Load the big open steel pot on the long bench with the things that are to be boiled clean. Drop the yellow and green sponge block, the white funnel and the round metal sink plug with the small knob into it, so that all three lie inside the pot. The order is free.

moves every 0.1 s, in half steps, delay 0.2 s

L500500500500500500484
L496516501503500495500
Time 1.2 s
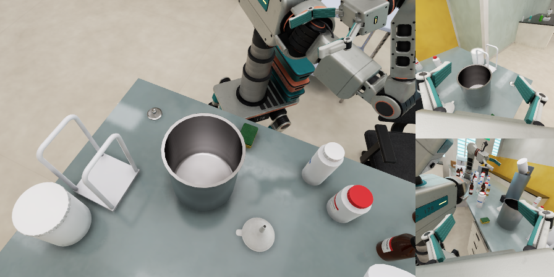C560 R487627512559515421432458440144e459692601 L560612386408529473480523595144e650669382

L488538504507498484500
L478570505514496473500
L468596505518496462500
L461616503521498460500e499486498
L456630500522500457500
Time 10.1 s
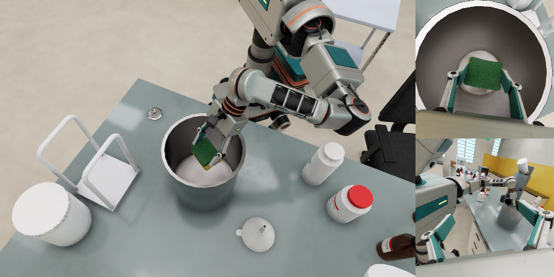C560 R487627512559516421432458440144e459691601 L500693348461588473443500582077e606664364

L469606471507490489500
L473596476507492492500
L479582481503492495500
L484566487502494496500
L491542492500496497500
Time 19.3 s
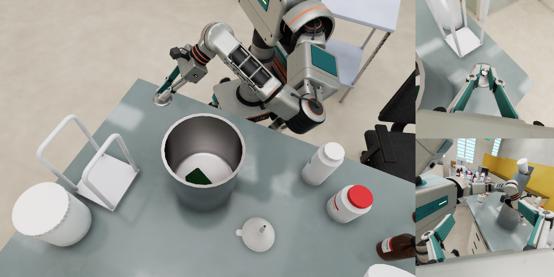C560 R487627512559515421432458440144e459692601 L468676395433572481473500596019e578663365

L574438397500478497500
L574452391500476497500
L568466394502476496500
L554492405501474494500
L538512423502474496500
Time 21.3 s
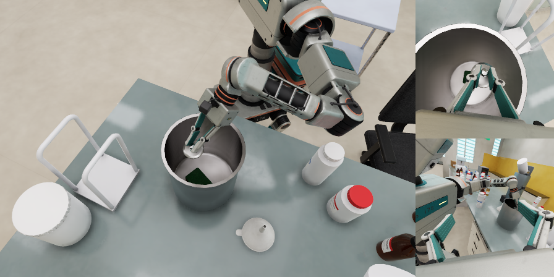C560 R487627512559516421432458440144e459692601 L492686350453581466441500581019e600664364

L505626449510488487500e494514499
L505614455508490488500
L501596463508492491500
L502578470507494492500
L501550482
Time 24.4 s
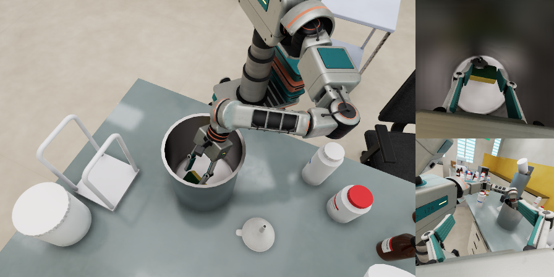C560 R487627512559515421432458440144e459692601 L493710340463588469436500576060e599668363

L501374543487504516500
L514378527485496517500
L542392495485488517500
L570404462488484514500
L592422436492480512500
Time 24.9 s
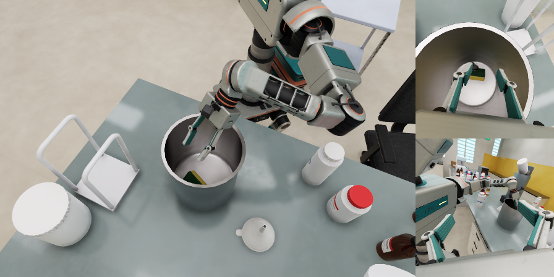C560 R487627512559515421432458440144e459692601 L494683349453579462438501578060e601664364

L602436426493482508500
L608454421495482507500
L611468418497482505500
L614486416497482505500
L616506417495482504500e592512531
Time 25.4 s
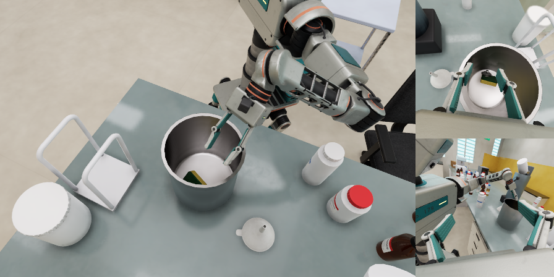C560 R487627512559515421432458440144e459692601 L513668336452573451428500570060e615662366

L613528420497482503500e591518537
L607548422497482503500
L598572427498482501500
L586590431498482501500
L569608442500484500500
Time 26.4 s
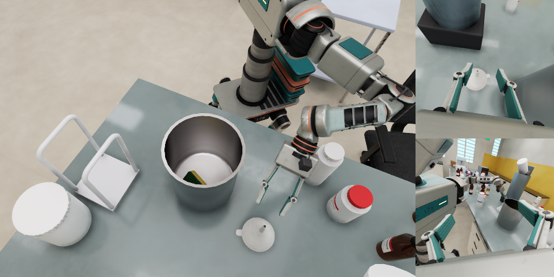C560 R487627512559516421432458440144e459692601 L549696305464570438413499550060e648669381

L496548485
hold
hold
L501500502
hold
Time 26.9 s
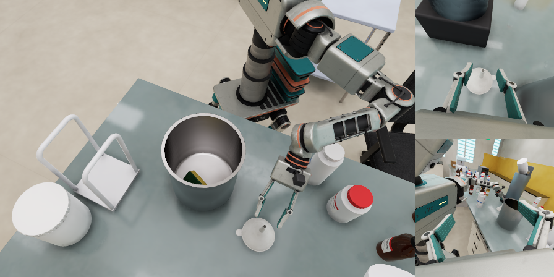C560 R487627512559515421432458440144e459692601 L549707302466569436412500547060e647670380

hold
L497524493500496500500
L493550485500492500500
L490570478500490500500
L488572476500492500500
L490562478
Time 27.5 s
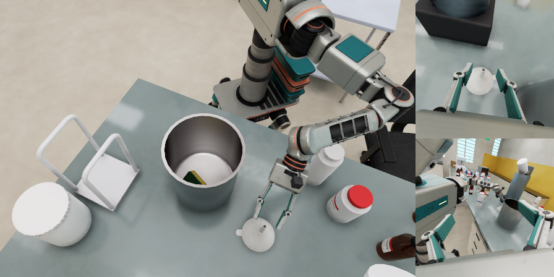C560 R487627512559515421432458440144e459692601 L549712301468569435410500544060e646670380

L492552483
L496532488
hold
hold
hold
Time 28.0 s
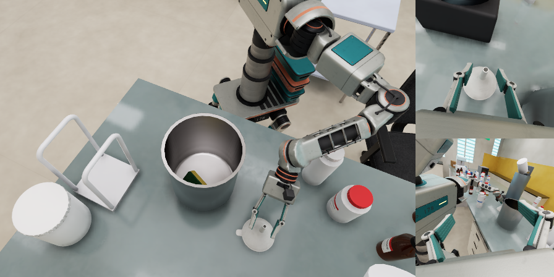C560 R487627512559516421432458440144e459692601 L547723297470569435409500542060e642670377

L500500500500500500460
L500500500500500500460
L500500500500500500460
L500500500500500500473
hold
hold
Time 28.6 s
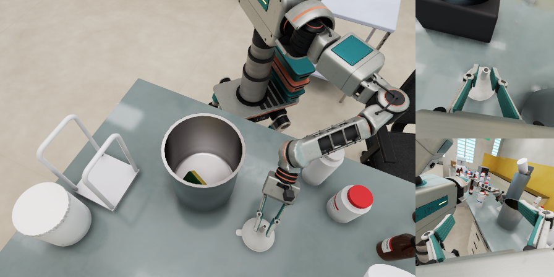C560 R487627512559515421432458440144e459692601 L547723297470569435409500542019e642670377

hold
L500500500500500500497
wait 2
L500468500e505504503
L500434500500502500500e505506503
L499392498498506501500
L497372500500508500500
L497360500500508500500
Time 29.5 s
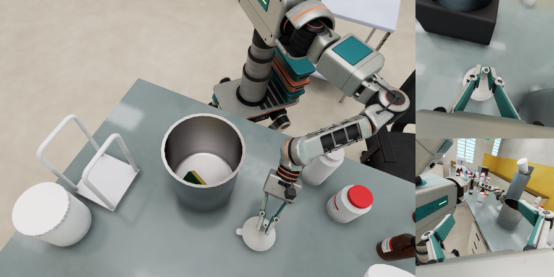C560 R487627512559515421432458440144e459692601 L547717297469569435409500543017e642670377

L493358501500508500500
L489358506500510500500e476490486
L486358511498510501500
L480358516498512501500
L475360523500512503500
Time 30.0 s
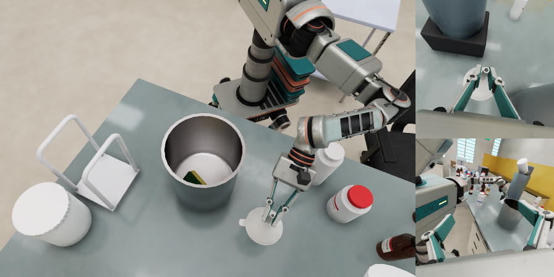C560 R487627512559515421432458440144e459692601 L546685297465569437413500549017e639667375

L465366533501512502500
L457374545501514502500
L445384560500514500500
L436394570500514500500
L426412583500514500500
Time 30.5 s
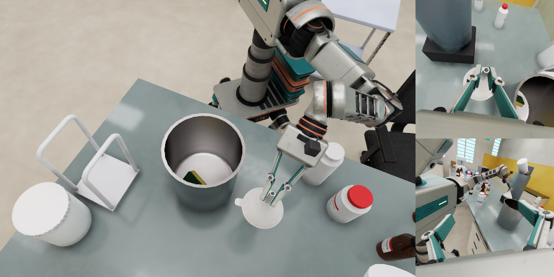C560 R487627512559515421432458440144e459692601 L538657305458569441418499557017e628663370

L418428592501514502500
L413450599501514502500
L409466604500514500500e429478488
L409486604502514499500e434474491
L413500599502514496500
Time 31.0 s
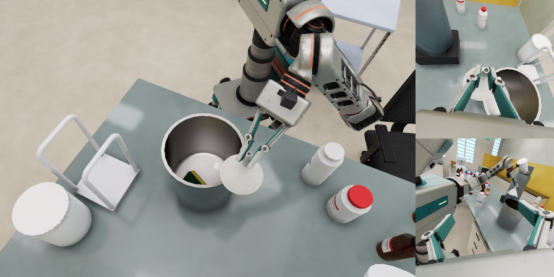C560 R487627512559515421432458440144e459692601 L523643322452569446424498565017e613660366

L423518583502512496500
L438528563502510496500
L460526537502508496500
hold
hold
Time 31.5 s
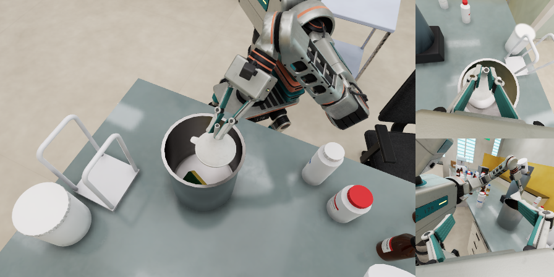C560 R487627512559515421432458440144e459692601 L506645341450571451430500571017e600656364

hold
hold
L491532505503498497500
L482566509506498495500
L473602514510498490500
L470620514511498488500
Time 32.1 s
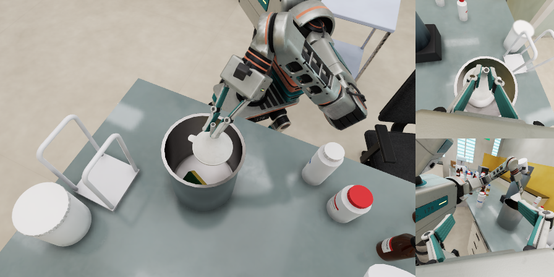C560 R487627512559515421432458440144e459692601 L505648342450572452430500572017e600657364

L469628512513498487500
L472632513513498487500
L473632509513498487500
L477632506513498487500
L478622502513498487500
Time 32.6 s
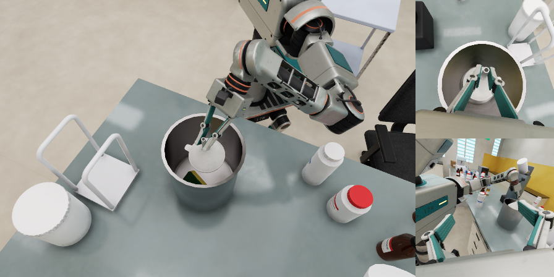C560 R487627512559516421432458440144e459692601 L499670344457579457429500571017e599662364

L483610501512498490500
L487592500511498491500
L490576500508498494500
L494546499
L497522500
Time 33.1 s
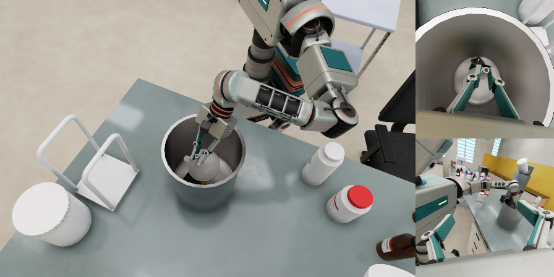C560 R487627512559516421432458440144e459692601 L495696345465586464428500569017e597667363

hold
hold
L500500500500500500540
L500500500500500500540
L500500500500500500540
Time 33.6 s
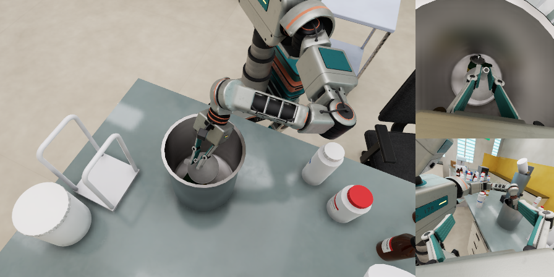C560 R487627512559515421432458440144e459692601 L494702345466587465428500569017e597668363

L500500500500500500540
L500500500500500500540
L500500500500500500523
hold
hold
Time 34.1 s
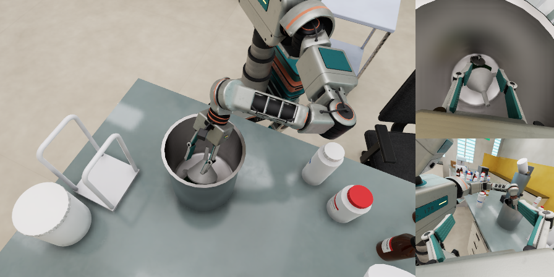C560 R487627512559515421432458440144e459692601 L494702345466587465428500569071e597668363

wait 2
L504470499498500501500
L510436500494502505500
L514398499489502509500
L518378501486502511500
L517366502486502514500
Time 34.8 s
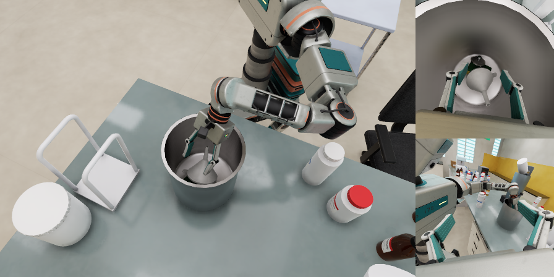C560 R487627512559515421432458440144e459692601 L495696345465586464428500569081e598667363

L518364506484500515500
L525368518484500515500
L538378534484500515500
L546396548486500514500
L552418555490498510500
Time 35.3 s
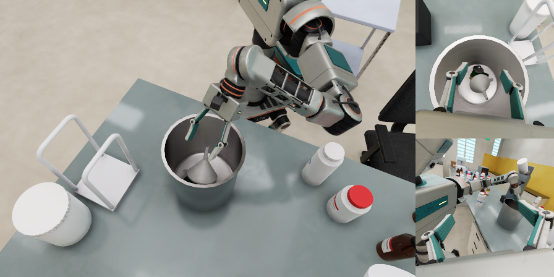C560 R487627512559515421432458440144e459692601 L499668346456577455428500570081e599661364

L550442555492498506500
L542458549
L526476533
L513488516500500500500
hold
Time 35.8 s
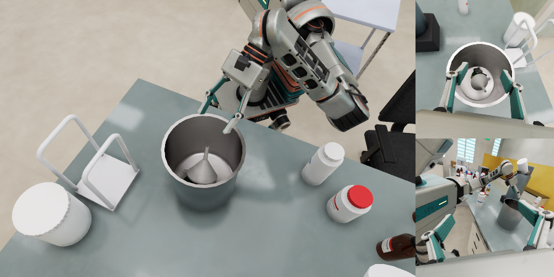C560 R487627512559515421432458440144e459692601 L509653356451571449428500569081e602658364

hold
L500502500
hold
hold
hold
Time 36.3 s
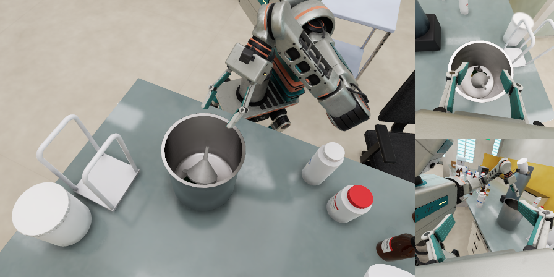C560 R487627512559515421432458440144e459692601 L510652358451571449428500569081e603658364

hold
hold
hold
hold
hold
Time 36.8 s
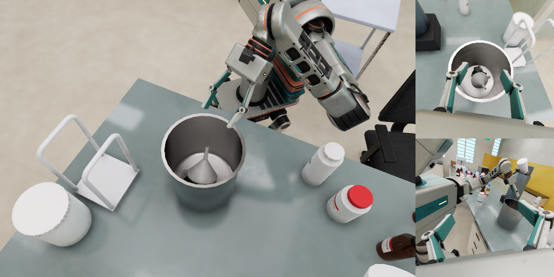C560 R487627512559515421432458440144e459692601 L510652358451571449428500569081e603658364

done
